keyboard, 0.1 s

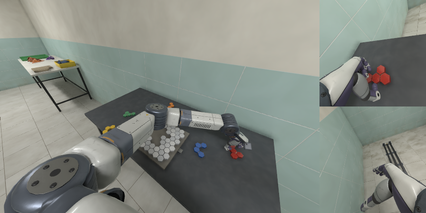R 596 262 -139, 52 64 57, 48 33 -81, 96, tips 15 -12 123, 21 106 124, 4 106 125, -13 107 122, -28 104 102. L 408 531 343, 0 100 0, -99 0 -17, 25, tips 16 -19 106, 16 -74 107, 6 -44 75, -10 -40 66, -22 -39 60. Base. Head 37 35. Camera 551, 0 58 81, 100 0 0

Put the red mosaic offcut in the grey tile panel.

L> f5
